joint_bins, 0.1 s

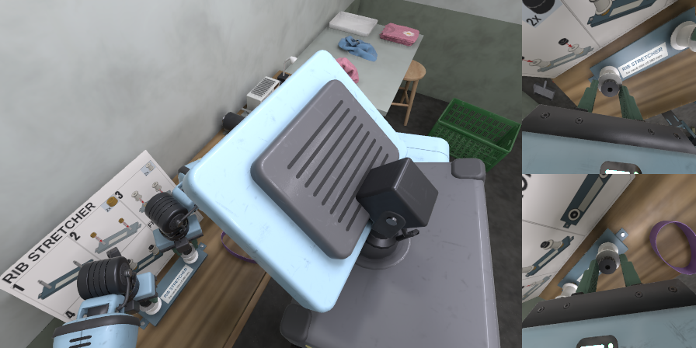R joints 106 4 -80 79 -103 97 115, 512 37 89, 1 0 -100, -66 -75 0, 38. L joints 108 39 -81 96 -96 94 5, 534 199 93, 0 -1 -100, -77 -63 1, 38. Torso joints 408. Base. Camera 206 223 827, 23 -55 -80, -92 -39 0

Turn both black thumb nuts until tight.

129 129 126 128 130 126 87 87 127 127 130 127 127 130 168 88 128 128 128 128
